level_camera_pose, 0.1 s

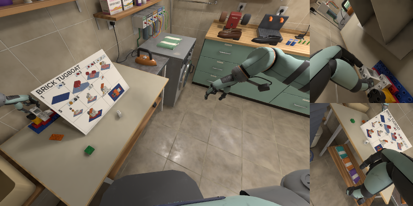R 257 380 348, 0 100 -1, -100 0 7, 32, tips 12 9 104, 13 69 105, 5 37 62. L -621 486 367, 0 100 0, -46 0 -89, 16, tips 13 -19 104, 13 -57 105, 5 -38 53. Base. Camera 1504, 0 77 64, 100 0 0
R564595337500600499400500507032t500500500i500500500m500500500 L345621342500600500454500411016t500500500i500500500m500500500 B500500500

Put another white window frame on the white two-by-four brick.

R564595337500600499400500507031t500499500i500499500 L345626342499600500455500411001t501483496i502516495
